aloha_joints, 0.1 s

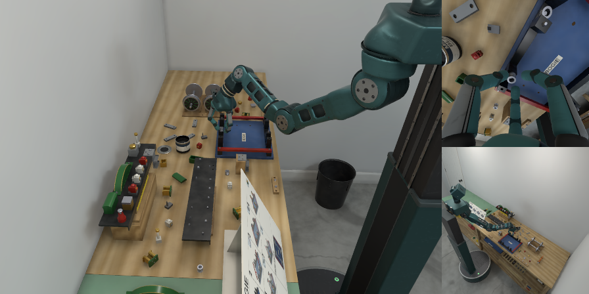R joints 52 44 68 30 -85 133, 469 -409 91, 0 0 -100, -100 1 0, 28, tips 0 -23 153, 19 11 153, -19 11 152. Torso joints 706. Base. Camera 458 806 854, 1 -81 -58, -100 -2 1
[0.908, 0.761, 1.188, 0.528, -1.478, 2.325, 0.19, 0.000, -0.023, 0.153, 0.019, 0.011, 0.153, -0.019, 0.011, 0.152, 0.706, 0.000, 0.000, 0.000]

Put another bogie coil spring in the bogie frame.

[0.909, 0.761, 1.188, 0.528, -1.479, 2.325, 0.16, 0.000, -0.025, 0.152, 0.014, 0.008, 0.153, -0.015, 0.008, 0.152, 0.706, 0.000, 0.000, 0.000]
